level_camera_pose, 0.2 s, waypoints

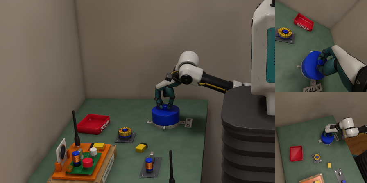R 64 752 1677, 0 100 0, -77 0 63, 15, tips 15 32 124, 25 61 125, 6 62 124, -10 40 61, -21 40 55. Base. Camera 827, -2 38 93, 100 6 0
R516688669500600500423500563015t500500500i500500500m500500500r500500500l500500500 B500500500

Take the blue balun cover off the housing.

R516686669500600499423500563000t504535484i496483493m499483492r500500498l500500499
